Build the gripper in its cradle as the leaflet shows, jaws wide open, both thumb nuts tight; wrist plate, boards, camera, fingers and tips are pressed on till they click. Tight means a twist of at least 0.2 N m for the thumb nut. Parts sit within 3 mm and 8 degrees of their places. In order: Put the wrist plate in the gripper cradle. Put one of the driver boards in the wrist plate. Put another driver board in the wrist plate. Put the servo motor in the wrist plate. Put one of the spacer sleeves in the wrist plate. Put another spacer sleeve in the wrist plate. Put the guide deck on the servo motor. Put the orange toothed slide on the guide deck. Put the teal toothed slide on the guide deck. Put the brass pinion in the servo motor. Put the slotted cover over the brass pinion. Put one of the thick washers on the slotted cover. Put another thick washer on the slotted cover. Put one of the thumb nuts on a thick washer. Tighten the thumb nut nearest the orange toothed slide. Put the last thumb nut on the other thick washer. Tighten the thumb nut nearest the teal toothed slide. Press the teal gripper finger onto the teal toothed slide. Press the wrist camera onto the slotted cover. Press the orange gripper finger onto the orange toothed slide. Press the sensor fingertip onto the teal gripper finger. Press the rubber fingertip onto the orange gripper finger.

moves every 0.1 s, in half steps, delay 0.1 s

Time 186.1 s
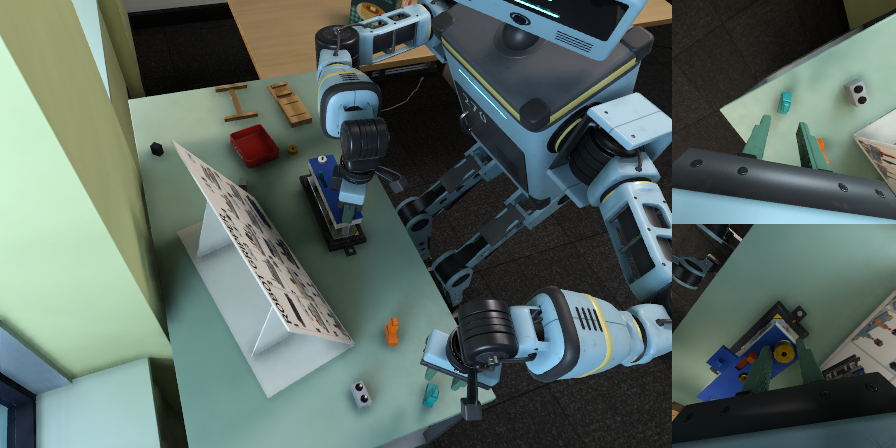C554 R529696396499600501485501401032e520651471 L569697310499600500406499535036e646647318

R500500500500500500481
hold
hold
hold
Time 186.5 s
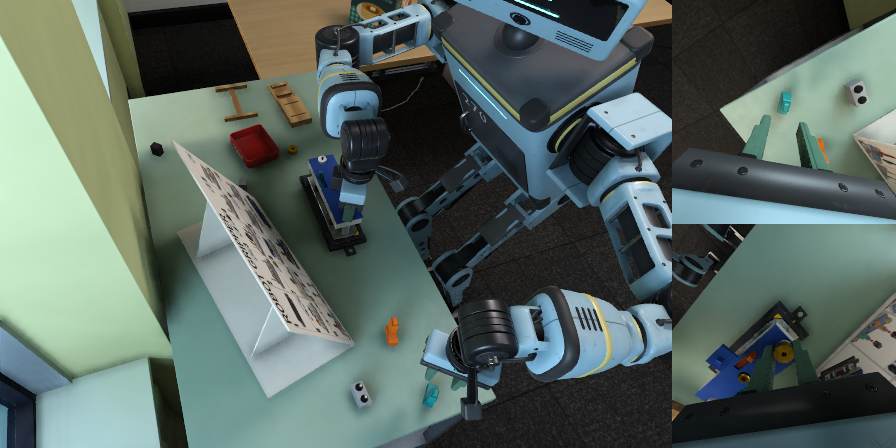C554 R529696396499600501486501401024e520651471 L569697310499600500406499535036e646647318

R500500500500506500500
R500500500500528500500
R500500500500552500500
R500500500500574500500
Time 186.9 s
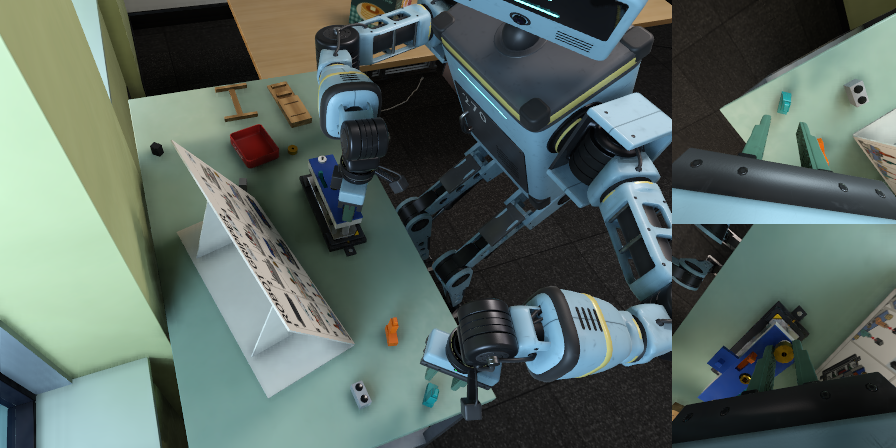C554 R530696396499600501478501402024e520651471 L569697310499600500406499535036e646647318

R500500500500584500500
R500500500498578500500
R500500502500562500500
R500500502500536500500
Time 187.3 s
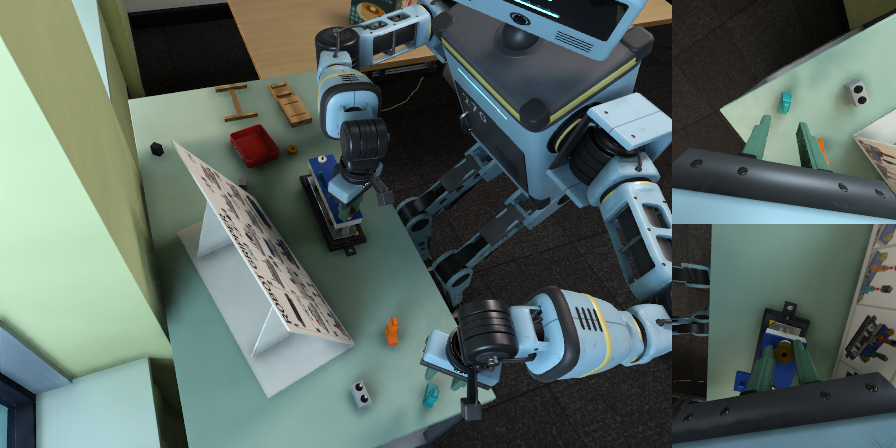C554 R529696396500600501426500433025e520652471 L569697310499600500406499535036e646647318

hold
hold
hold
R500500500500500500514
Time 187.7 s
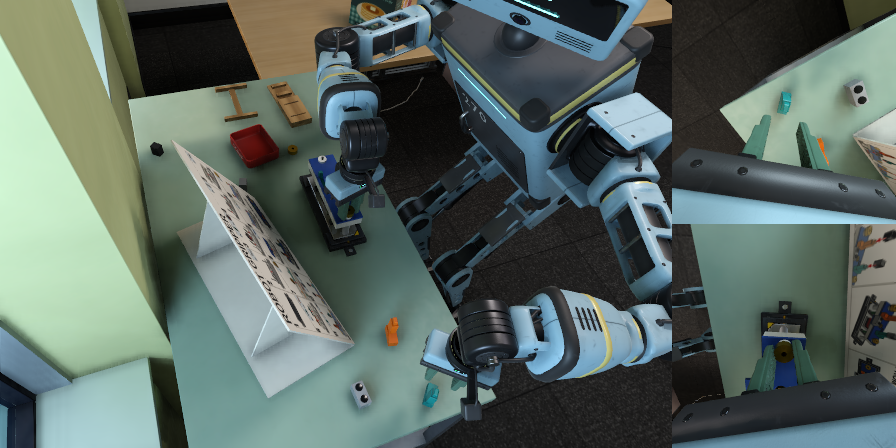C554 R529696396500600501420500440023e520652471 L569698310499600500406499535036e646647318

R500500500500500500512
hold
hold
R500490500
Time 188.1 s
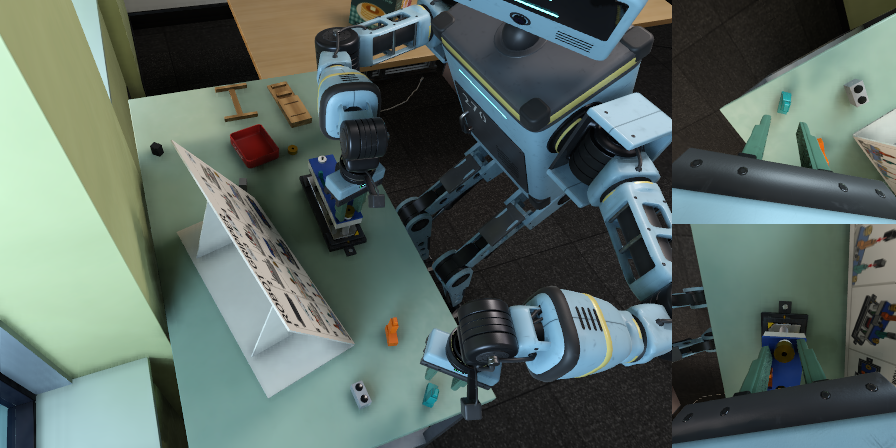C554 R529696396500600501420500441035e520652471 L569697310499600500406499535036e646647318

R500472502
R492464512500492500500
R476472532500478500500e482480528
R460484554500460500500e468476558
